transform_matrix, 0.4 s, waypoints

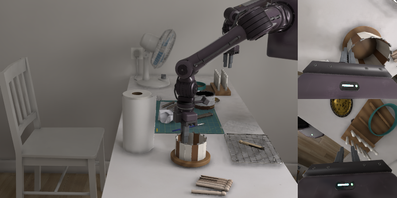R 476 -247 172, 0 0 -100, 98 -18 0, 22. L 247 573 62, 1 0 -100, -84 54 -1, 2. Base. Camera -503 1811 687, 57 -76 -31, -80 -60 0
right matrix: 0.185 0.983 0.005 0.476 0.983 -0.185 -0.002 -0.247 -0.001 0.005 -1.000 0.172; gripper: 0.022
left matrix: -0.537 -0.843 0.008 0.247 -0.843 0.537 -0.001 0.573 -0.003 -0.007 -1.000 0.062; gripper: 0.002
base: 0.000 0.000 0.000

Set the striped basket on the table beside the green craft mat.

right matrix: 0.185 0.983 0.005 0.476 0.983 -0.185 -0.001 -0.247 0.000 0.005 -1.000 0.172
left matrix: -0.537 -0.844 0.004 0.247 -0.844 0.537 0.003 0.565 -0.004 -0.001 -1.000 0.178; gripper: 0.000
